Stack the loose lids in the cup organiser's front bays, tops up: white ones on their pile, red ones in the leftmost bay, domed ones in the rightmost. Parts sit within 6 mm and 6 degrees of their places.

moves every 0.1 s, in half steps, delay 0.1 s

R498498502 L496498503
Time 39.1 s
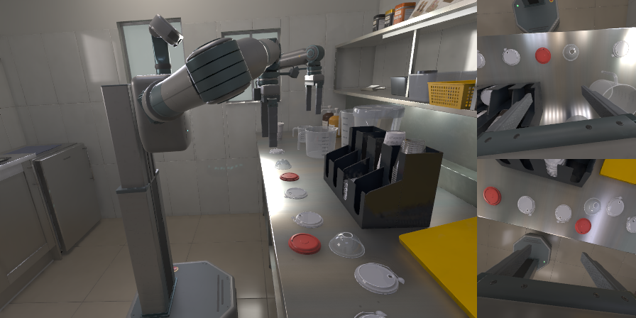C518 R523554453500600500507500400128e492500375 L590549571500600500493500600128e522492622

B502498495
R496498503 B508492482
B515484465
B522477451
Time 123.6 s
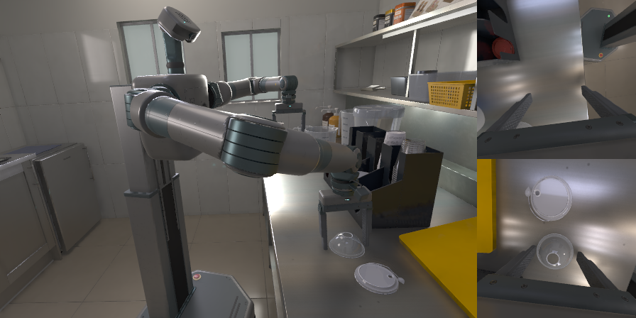C518 R573625411507600500400507503106e506532359 L560580572500600500400500502128e517516645

hold
hold
hold
hold
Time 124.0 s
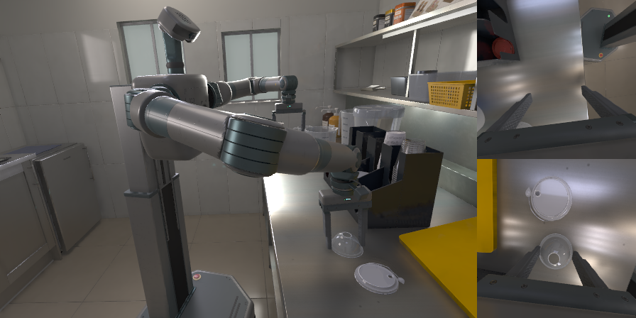C518 R573625411508600500400508503081e506531359 L560580572500600500400500502128e517516645

R498498500
R498488500
R498472500
R498438500
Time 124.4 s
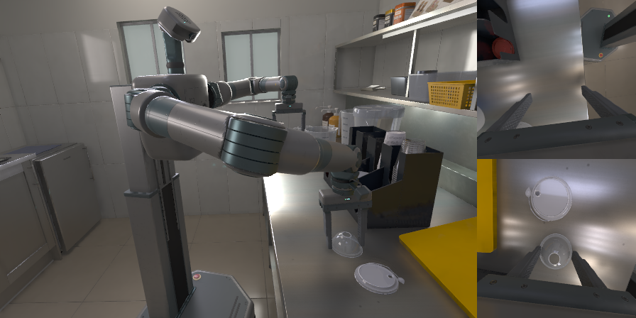C518 R573624411507600500400507503080e506531359 L560580572500600500400500502128e517516645

R498408502
R503380514502500498500
R508368529
R515370554499498496500
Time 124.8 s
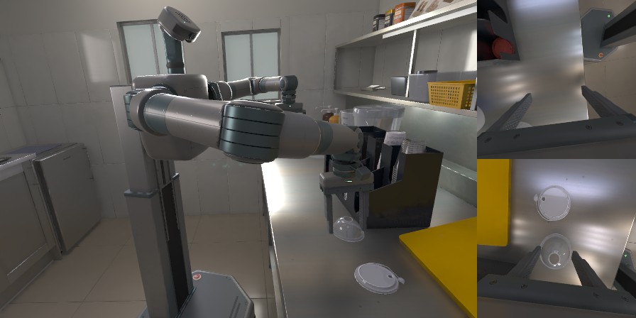C518 R574607413508600500400508503080e506522358 L560580572500600500400500502128e517516645

R524380577499500496500e542432544
R531400602499500496500
R539418617499500496500
R550436624
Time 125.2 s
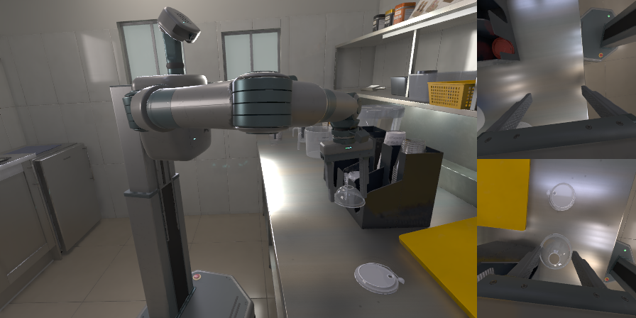C518 R579589428510599500401510503080e514512367 L560580572500600500400500502128e517516645

R563448618501500496500
R583462595501500496500
R596474568
R596486537
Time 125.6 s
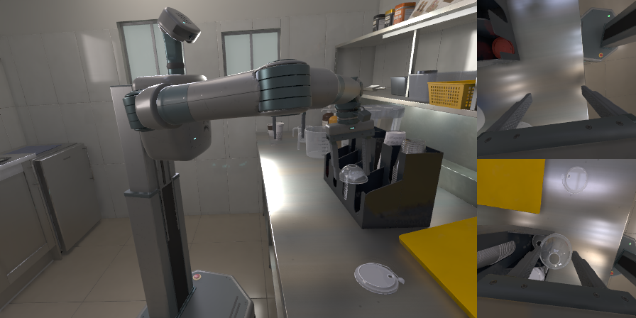C518 R592583445512599499401512503080e525509383 L560580572500600500400500502128e517516645

R583494517
R562498503
R540498498
R522498496
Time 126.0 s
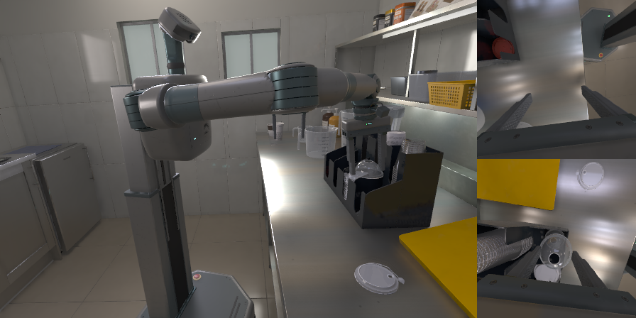C518 R604582447512599500401512503080e530511393 L560580572500600500400500502128e517516645

hold
hold
hold
hold
R502506500
